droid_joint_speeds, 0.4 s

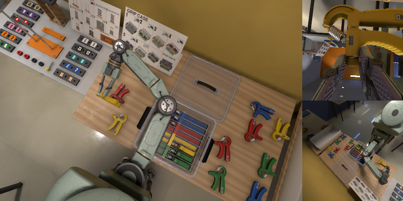R joints 5 95 -81 76 -20 110 87, 511 331 260, -91 1 -42, 2 -100 -7, 22. Torso joints 606. Base. Camera 401 -15 1090, 22 12 -97, 47 -88 0

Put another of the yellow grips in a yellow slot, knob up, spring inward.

[0.00, 0.00, 0.00, 0.00, 0.00, 0.00, 0.00, 0.89, 0.000, -0.003, -0.131, 0.000]
